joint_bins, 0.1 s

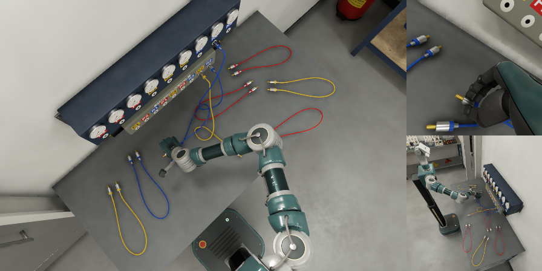R joints 68 38 -108 88 -158 46 -84, 593 -112 50, 5 10 -99, 100 -8 4, 10, tips 14 30 124, 22 55 126, 4 54 124, -10 41 57, -21 40 52. Torso joints 868. Base. Camera 320 -83 1322, 16 -15 -97, -68 -73 0

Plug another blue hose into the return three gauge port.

129 128 128 129 130 131 128 0 128 128 128 128 128 128 128 128 128 128 128 128 128 128 128 128 128 128 128
